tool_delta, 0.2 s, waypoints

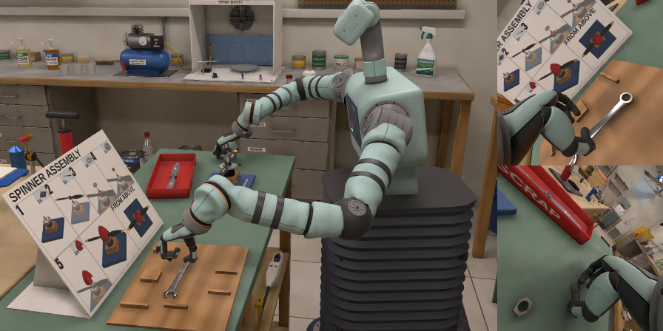R -91 685 1800, 0 100 0, -98 0 18, 7, tips 14 24 91, 15 51 92, 6 36 59. L -166 638 1036, -1 100 0, 98 1 -20, 14, tips 14 -21 90, 14 -58 92, 5 -37 62. Base. Camera 683, 0 36 93, 100 1 0

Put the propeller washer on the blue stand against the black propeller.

R500501495500500500493t501505498i501495498m500500499 L500500500500500500501t500501500i499500500m500500500 B500500500
